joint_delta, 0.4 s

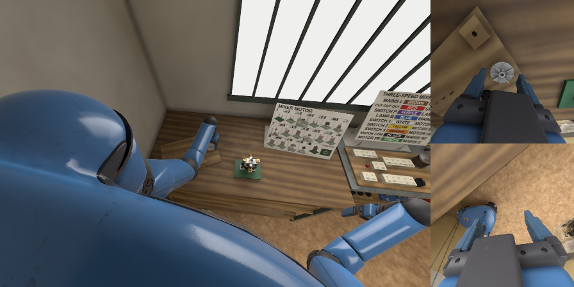R joints 31 15 99 0 -113 -31, 452 -441 202, 0 0 -100, 0 -100 0, 94. L joints 13 21 62 0 -83 -11, 538 327 48, -1 0 -100, 4 -100 0, 68. Torso joints 830. Base. Head 30 58. Camera 90 34 922, 46 27 -85, 50 -87 0

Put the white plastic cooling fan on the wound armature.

L500510447501544504500 B500500500
